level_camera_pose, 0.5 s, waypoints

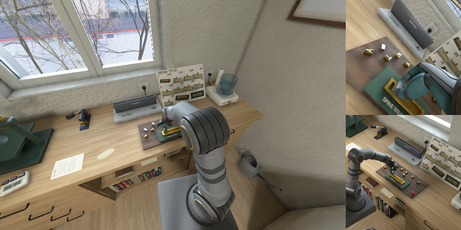R -50 602 448, 7 98 -19, -35 20 91, 9, tips 13 25 105, 13 54 105, 6 38 53. Camera 682, 0 72 69, 100 0 0
R488650362507598481465520591009t500500500i500500500m500500500

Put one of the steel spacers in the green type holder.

R487654362507598481465520591000t500512497i501488497
